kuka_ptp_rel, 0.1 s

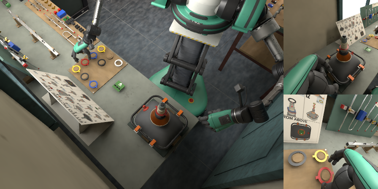R joints 93 101 -123 105 32 -42 100, 368 -573 45, 12 7 -99, 55 -84 0, 58, tips 15 10 125, 24 83 126, 6 83 125, -10 40 66, -22 39 59. L joints 57 55 -40 92 101 -75 -4, 512 197 265, -30 -37 -88, -78 62 1, 21, tips 15 -21 125, 15 -72 125, 6 -43 74, -10 -40 66, -21 -39 60. Torso joints 266. Base. Camera 932 95 1152, -40 -19 -90, -42 91 0

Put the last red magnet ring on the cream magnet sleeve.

R: PTP_REL {A1 -0.47, A2 -1.12, A3 -0.85, A4 -0.71, A5 -0.69, A6 0.09, A7 1.90}
R: GRIP(58.0)
L: PTP_REL {A1 0.04, A2 -0.06, A3 -0.03, A4 -0.08, A5 -0.03, A6 -0.02, A7 -0.01}
